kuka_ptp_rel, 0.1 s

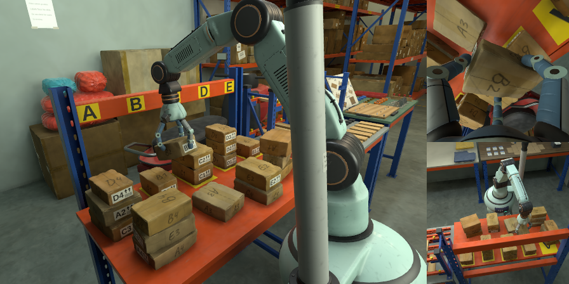R joints -12 21 88 -2 68 1, 473 94 209, -11 -3 -99, 97 20 -11, 99, tips 0 -58 147, 47 27 147, -53 30 147. Torso joints 239. Base. Camera -238 573 545, 68 -63 -37, -68 -73 -2

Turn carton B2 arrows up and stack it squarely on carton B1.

PTP_REL {A1 -1.54, A2 0.57, A3 2.72, A4 -1.93, A5 -7.89, A6 5.46}
GRIP(84.9)
